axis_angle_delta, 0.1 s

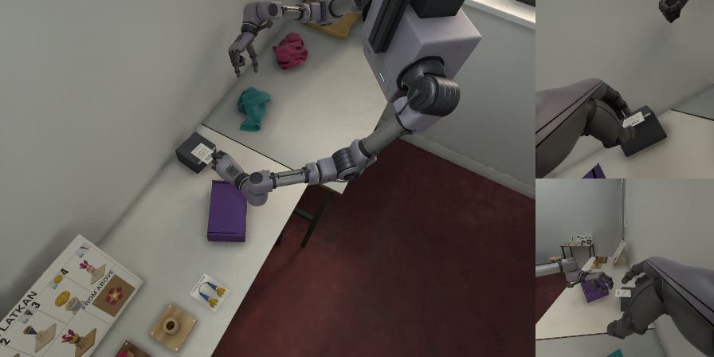R 448 -227 290, -9 65 -76, 87 42 26, 51, tips 15 1 124, 25 91 125, 5 43 74, -11 40 66, -27 37 60. L 592 28 102, 34 -65 -68, -46 52 -72, 20, tips 16 -30 123, 22 -65 124, 5 -67 124, -11 -40 65, -27 -37 59. Base. Camera 645 742 1243, -16 -46 -87, -97 21 7

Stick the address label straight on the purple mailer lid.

right position: 0.0 0.0 0.0; gripper: 5.1; thumb: 0.0 0.0 0.0; index: 0.0 0.0 0.0; middle: 0.0 0.0 0.0; ring: 0.0 0.0 0.0; little: 0.0 0.0 -0.1
left position: 0.2 -0.4 -0.7; rotation: 0.77 0.47 0.43 0.1; gripper: 1.9; thumb: 0.0 0.0 0.0; index: 0.0 0.0 0.0; middle: 0.0 0.0 0.0; ring: 0.0 0.0 0.0; little: 0.0 0.0 0.0
base: 0.0 0.0 0.0
